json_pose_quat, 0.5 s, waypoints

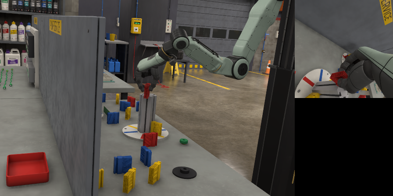R 654 -21 243, -14 -31 -94, 90 -44 1, 14, tips 19 39 148, 31 72 150, 8 72 150, -14 51 68. Base. Camera 1093 1260 510, -32 -92 -23, -95 31 7
{"arm": {"position": [0.654, -0.021, 0.243], "rotation": [0.095, 0.838, 0.518, -0.142], "gripper": 0.014, "thumb": [0.019, 0.039, 0.148], "index": [0.031, 0.072, 0.150], "middle": [0.008, 0.072, 0.150], "ring": [-0.014, 0.051, 0.068]}, "base": [0.000, 0.000, 0.000]}

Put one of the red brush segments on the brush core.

{"arm": {"position": [0.654, -0.022, 0.112], "gripper": 0.001, "thumb": [0.022, 0.057, 0.142], "index": [0.029, 0.062, 0.146], "middle": [0.007, 0.064, 0.146], "ring": [-0.014, 0.052, 0.067]}}
